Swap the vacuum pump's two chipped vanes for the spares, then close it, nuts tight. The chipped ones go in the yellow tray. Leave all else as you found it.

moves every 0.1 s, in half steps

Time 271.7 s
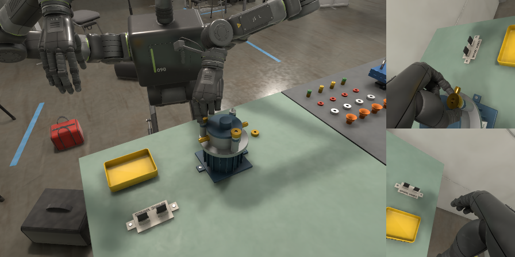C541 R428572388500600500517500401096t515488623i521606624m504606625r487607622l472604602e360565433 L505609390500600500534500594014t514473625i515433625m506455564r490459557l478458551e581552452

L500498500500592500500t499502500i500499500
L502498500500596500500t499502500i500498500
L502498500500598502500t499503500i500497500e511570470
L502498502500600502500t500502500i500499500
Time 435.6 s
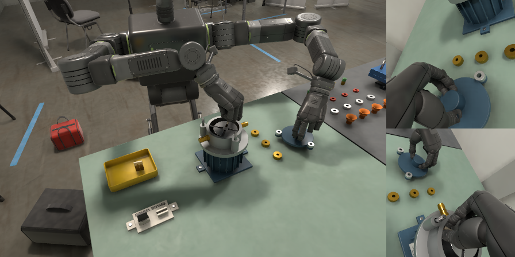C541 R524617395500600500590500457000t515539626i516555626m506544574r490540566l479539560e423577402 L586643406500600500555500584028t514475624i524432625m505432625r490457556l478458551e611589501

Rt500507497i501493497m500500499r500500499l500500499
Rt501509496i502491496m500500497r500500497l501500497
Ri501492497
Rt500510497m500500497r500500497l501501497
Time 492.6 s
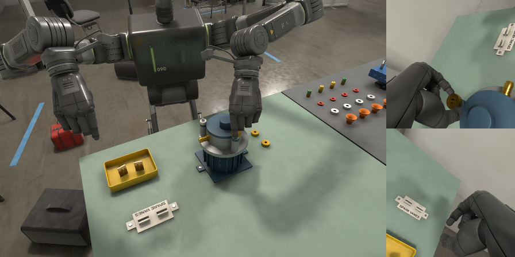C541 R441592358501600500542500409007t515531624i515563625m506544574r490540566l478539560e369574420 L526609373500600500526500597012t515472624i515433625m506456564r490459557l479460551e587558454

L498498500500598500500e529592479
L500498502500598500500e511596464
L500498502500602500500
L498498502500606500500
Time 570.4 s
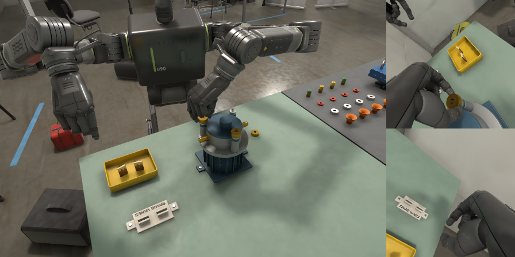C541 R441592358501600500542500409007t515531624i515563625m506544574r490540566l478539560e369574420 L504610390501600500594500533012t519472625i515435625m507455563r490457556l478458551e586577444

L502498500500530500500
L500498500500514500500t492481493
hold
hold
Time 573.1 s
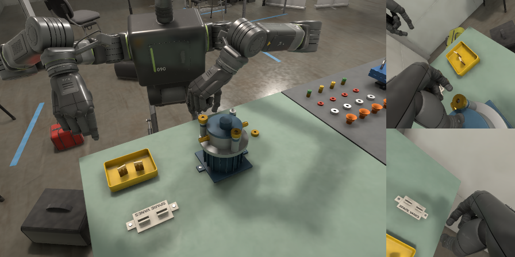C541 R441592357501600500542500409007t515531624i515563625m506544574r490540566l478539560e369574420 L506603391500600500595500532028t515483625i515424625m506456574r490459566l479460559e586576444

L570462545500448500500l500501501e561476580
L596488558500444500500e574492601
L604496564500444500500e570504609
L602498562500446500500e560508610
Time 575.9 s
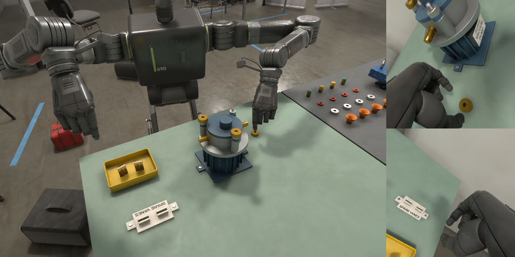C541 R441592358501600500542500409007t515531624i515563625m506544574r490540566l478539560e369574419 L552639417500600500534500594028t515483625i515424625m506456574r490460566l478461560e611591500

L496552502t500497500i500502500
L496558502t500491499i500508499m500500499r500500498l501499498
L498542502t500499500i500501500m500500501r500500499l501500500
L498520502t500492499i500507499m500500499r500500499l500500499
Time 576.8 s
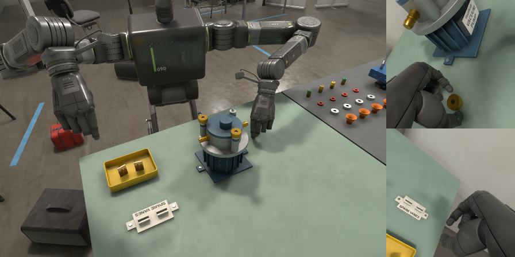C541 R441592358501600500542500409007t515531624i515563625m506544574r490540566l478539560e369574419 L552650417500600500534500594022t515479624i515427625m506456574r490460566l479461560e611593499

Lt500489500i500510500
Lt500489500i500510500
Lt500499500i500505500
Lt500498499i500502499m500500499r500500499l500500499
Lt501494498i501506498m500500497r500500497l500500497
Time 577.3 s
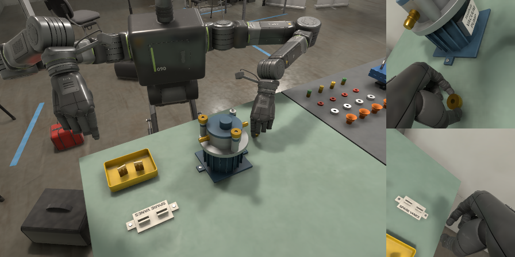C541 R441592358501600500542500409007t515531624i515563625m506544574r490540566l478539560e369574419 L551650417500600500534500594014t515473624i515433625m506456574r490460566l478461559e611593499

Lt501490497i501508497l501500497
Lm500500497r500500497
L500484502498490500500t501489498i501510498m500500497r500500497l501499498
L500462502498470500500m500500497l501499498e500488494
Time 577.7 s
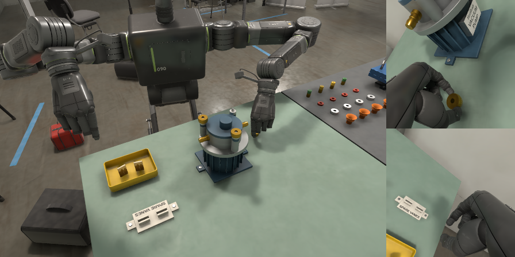C541 R441592358501600500542500409007t515531624i515563625m506544574r490540566l478539560e369574419 L552649417500600500530500595012t515472624i515433625m506456570r490460562l479460556e611593499

L498432502500444500500m500500497r500500497l500500498e499478476
L496406500500420500500m500500497l500500498
L496386500500402500500m500500497r500499497l500500498
L498376500500394498500
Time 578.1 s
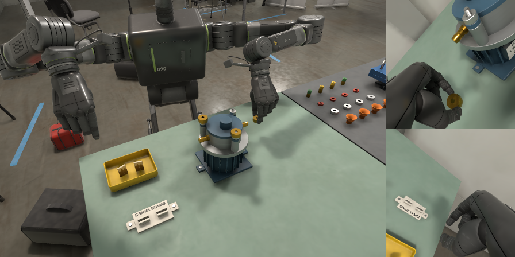C541 R441592358500600500542500409007t515531624i515563625m506544574r490540566l478539560e369574419 L551631417500600499476500597012t515472624i515433625m506456566r490460559l479460553e610588491

Re498500500 L498374502500390498500m500500497r500499498l500499498e463414374
R498498502 L496374502500390498500e446386386
L486382493502388500500e420354401
L469396483502384500500t500490497m500499499r500499499l500499499e389332414
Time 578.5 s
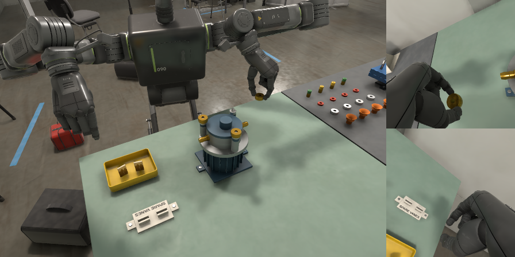C541 R441592358500600500542500409007t515531624i515563625m506544574r490540566l478539560e369574420 L550608416499600499416500555012t515472624i515433625m506456563r490459557l478459552e601567470

L445424466502380498500e357328420
L422456449502382498500e323346421
L410482438500386498500i502511497r499499499e309384423
L408494436498394498500e319432427
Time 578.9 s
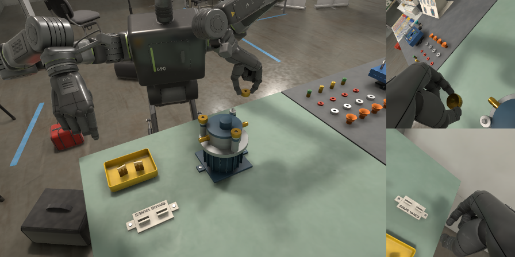C541 R441592358501600500542500409007t515531624i515563625m506544574r490540566l478539560e369574420 L535600406501600500402501478012t515472624i515433625m506455563r490458556l478458551e569537455

L428508449498418500500e366478439
L457526472498454502500e430506457
L486530491500484502500
L500518502
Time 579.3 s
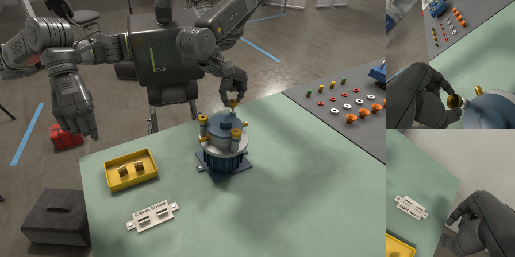C541 R441592358501600500542500409007t515531624i515563625m506544574r490540566l478539560e369574420 L527605400501600500413501450012t515472624i516434625m506455563r490458556l478458551e551535446

hold
hold
hold
hold
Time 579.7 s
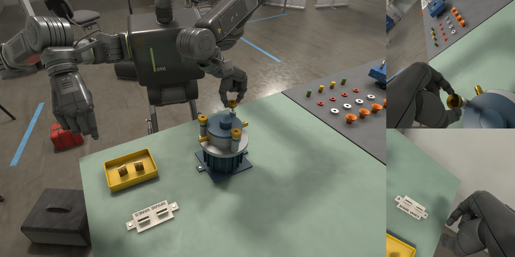C541 R441592358501600500542500409007t515531624i515563625m506544574r490540566l478539560e369574420 L527605400501600500413501451012t515472624i516434625m506455563r490458556l478458551e551536446

hold
L504498502
L506500504
hold
hold
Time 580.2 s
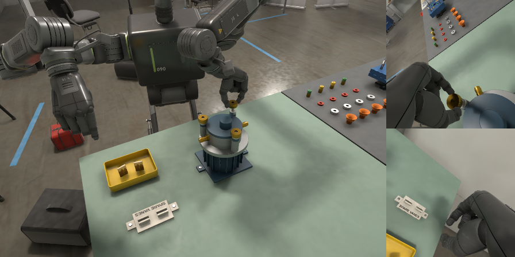C541 R441592358501600500542500409007t515531624i515563625m506544574r490540566l478539560e369574420 L527605401501600500413501451012t515472624i516434625m506455563r490458556l478458551e551536446

hold
L502502500
L502506500
L502506500t502490497r500499500
hold
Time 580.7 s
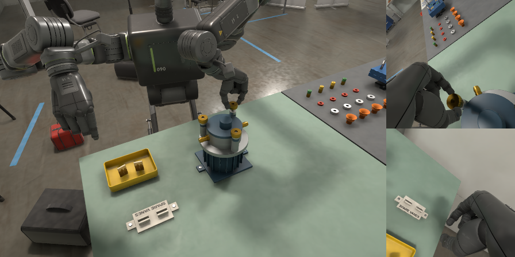C541 R441592358501600500542500409007t515531624i515563625m506544574r490540566l478539560e369574420 L527606400501600500413501451012t515472624i516434625m506455563r490457556l478458551e551536445

hold
hold
L502500504
L502504504
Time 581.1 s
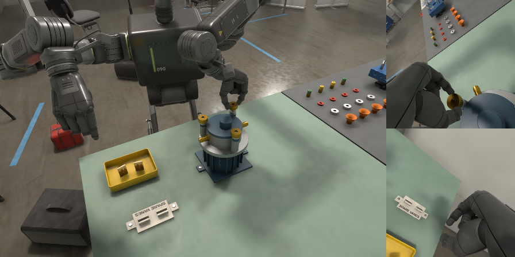C541 R441592358501600500542500409007t515531624i515563625m506544574r490540566l478539560e369574420 L527607400501600500413501451012t516472624i516434625m506455563r490457556l478458551e551536445

L502506504
L502508502
L502506502
hold
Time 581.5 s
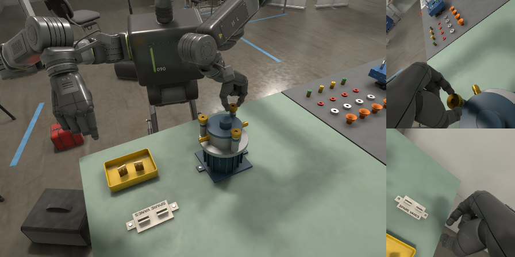C541 R441592358501600500542500409007t515531624i515563625m506544574r490540566l478539560e369574420 L527608400501600500413501451012t516472624i516434625m506455563r490457556l478458551e552537445

hold
L502498502
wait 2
L502498502500506500500
L502498502500520500500
L502498502500558500500
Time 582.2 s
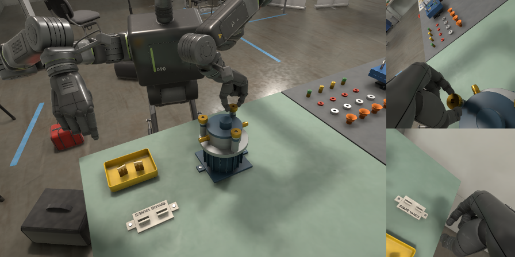C541 R441592358501600500542500409007t515531624i515563625m506544574r490540566l478539560e369574420 L527608400501600500410501456012t516472624i515434625m506455563r490457556l478458551e552537445

L502500502500592500500e533486531
L502498502500612500500
L502498502500618500500
L500500502500618500500
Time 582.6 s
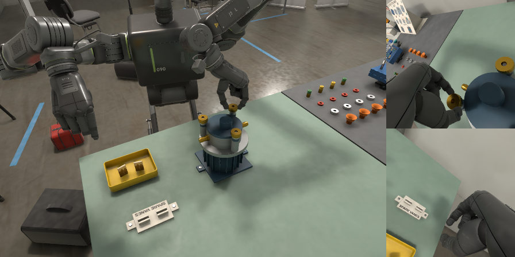C541 R440592358501600500542500409007t515531624i515563625m506544574r490540566l478539560e369574420 L527608400501600500403501524013t516472624i515434625m506455563r490457556l478458551e562535452

L500500502500618500500e602538542
L500498502500618500500
L502498502500618502500
L502498502500616500500t499489498e602566560
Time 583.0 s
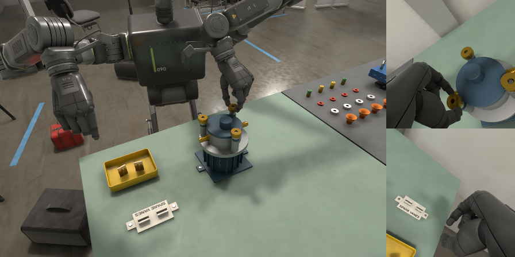C541 R441592358501600500542500409007t515531624i515563625m506544574r490540566l478539560e369574420 L527608400501600500449500586013t516472624i515434625m506455563r490457556l478458551e582544461

L500498502500618500500
L500500502500614500500
L502500502500608500500e558570540
L502500502500602500500
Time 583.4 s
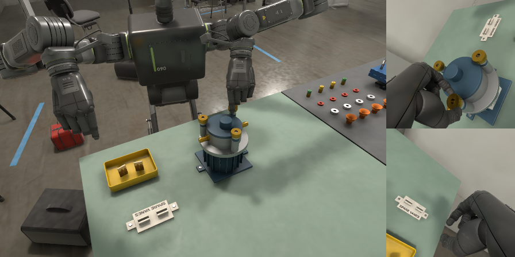C541 R441592358501600500542500409007t515531624i515563625m506544574r490540566l478539560e369574420 L527608401501600500524500597013t515472624i516434625m506455563r490457556l478458551e597558471

L500500502500600500500e528562503
L500500502502600500500e521580477
L502500502502606500500e508586452
L502500502504612500500
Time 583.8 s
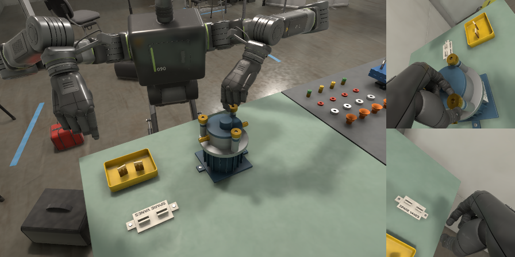C541 R441592358501600500542500409007t515531624i515563625m506544574r490540566l478539560e369574420 L527608401502600499574499567013t515472624i516434625m506455563r490457556l478458551e601572468

L500500502504616500500
L500500502502618500500e459520420
L500500502502620500500
L500498502504606500500
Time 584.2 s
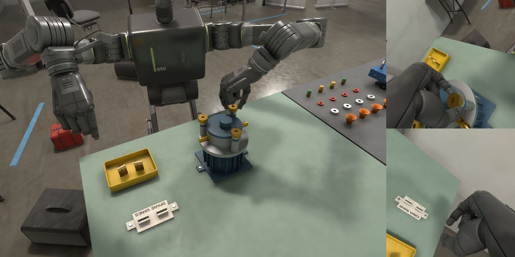C541 R441592358501600500542500409007t515531624i515563625m506544574r490540566l478539560e369574420 L528609401501600498599499485012t516471624i516433625m506455563r490457556l478458551e595578454

L498498502504566500500e462502450
hold
hold
hold
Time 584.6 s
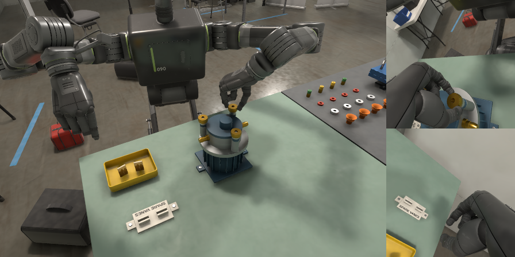C541 R441592358501600500542500409007t515531624i515563625m506544574r490540566l478539560e369574420 L528609400500600499591500458012t516471624i516433625m506455563r490457556l478458551e591578448

hold
hold
hold
L496500504500502500500
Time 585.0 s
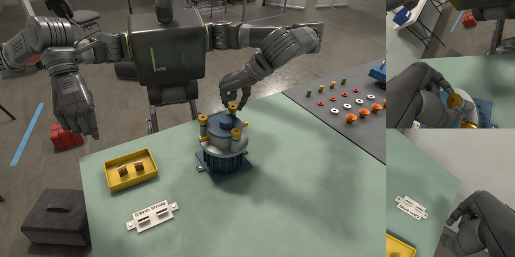C541 R441592358501600500542500409007t515531624i515563625m506544574r490540566l478539560e369574420 L528609401500600500591499458012t516471624i515433625m506455563r490457556l478458551e590578448

hold
hold
L496498502500492500500t499490497i501509498
L496498502500478500500t499496499i500504499
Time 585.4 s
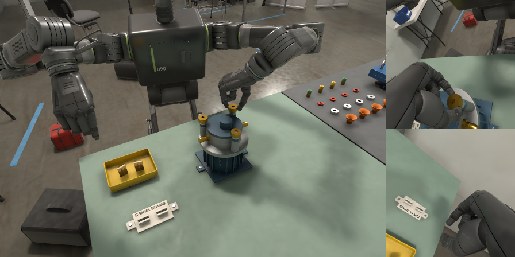C541 R441592358501600500542500409007t515531624i515563625m506544574r490540566l478539560e369574420 L527609401500600500592499460013t516473624i516435625m506455563r490457556l478458551e590578448

L498498502500442500500t500499500i500499500
L500498502500408500500t501500500i500498500e545490566
L500498502500386500500t501500500i500497500
L500498504498384502500t501501500i500498500
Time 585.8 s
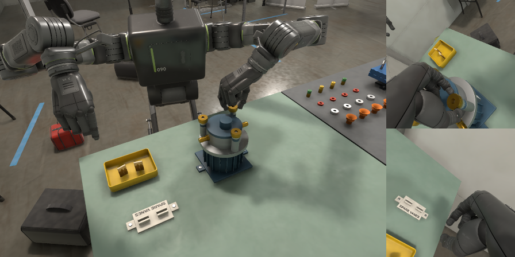C541 R441592358501600500542500409007t515531624i515563625m506544574r490540566l478539560e369574420 L527609400502600500599498511016t515475625i516433625m506455563r490457556l478458551e598577459

L498496504498388502500t500502500i500497500e527472567
L498496504498394502500t501502500i500499500
L498496502498398500500t500503500m500501503r500501502l500501501e503456534
L500498502498400500500i500499500m500501506r500500504l501503503
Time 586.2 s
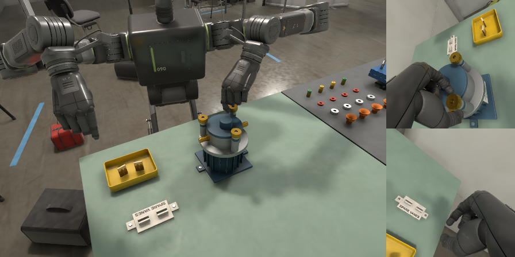C541 R441592358501600500542500409007t515531624i515563625m506544574r490540566l478539560e369574420 L527609401501600500560499580019t516478625i516430625m506456565r490458557l478459552e602571469

L498498500498400500500t500501500m500500506r500501504l500501504
L498498502498396502500m500500506r500503504l501501503e467446477
L498498502500394500500m500500505r500502504l500499504
L500496502500388500500t499500500m500500504r500501505e438430448
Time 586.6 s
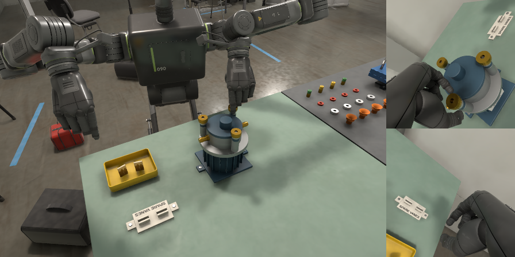C541 R441592358501600500542500409007t515531624i515563625m506544574r490540566l478539560e369574420 L527609401500600500494500600020t516478625i516429625m506456572r490460563l478460556e596560466

L500498500500384500500r500499503l500500503
L500498500498380498500r500500502e402426434
L498498502500380498500m500500501e392434434
L498496504500380498500e396448440
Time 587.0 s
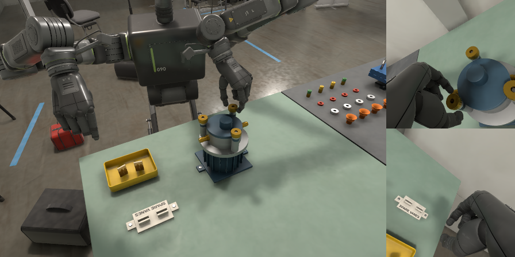C541 R441592358501600500542500409007t515531624i515563625m506544574r490540566l478539560e369574420 L527609400500600499424501565021t515478625i516429625m506456574r490460566l478460559e579547455

L500498504502380500500l501501501e396452452
L500500504502382500500e395452468
L500498502500382500500e405464472
L500498502500382500500e415478475
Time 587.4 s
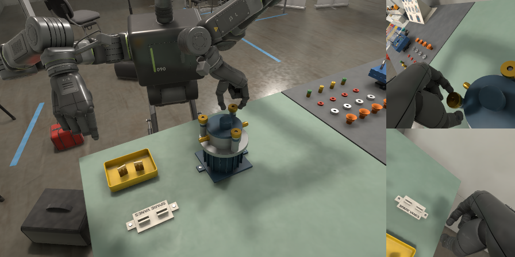C541 R441592358501600500542500409007t515531624i515563625m506544574r490540566l478539560e369574420 L527609401500600499401500489021t515478625i516429625m506456574r490460566l479461560e560538447

L502496502500390500500e435488477
L502496502500432500500
L502498502500474500500
L502500504500496500500
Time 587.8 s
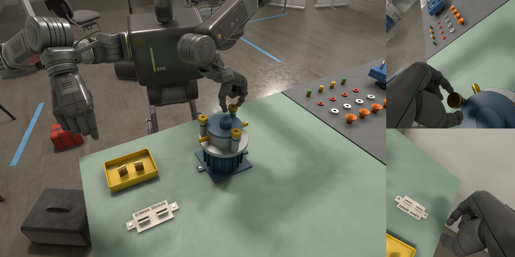C541 R441592358501600500542500409007t515531624i515563625m506544574r490540566l478539560e369574420 L527609400501600500413501451021t515478625i516429625m506456574r490460566l479461560e551537445

hold
hold
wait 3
L506498502
hold
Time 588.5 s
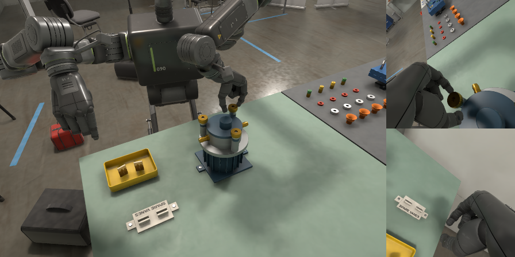C541 R441592358501600500542500409007t515531624i515563625m506544574r490540566l478539560e369574420 L527609401501600500413501451021t515478625i516429625m506456574r490460566l479461560e551537445

hold
hold
L502498502500504500500t500495500i499502501
L502498502500506500500t500490500i499507501
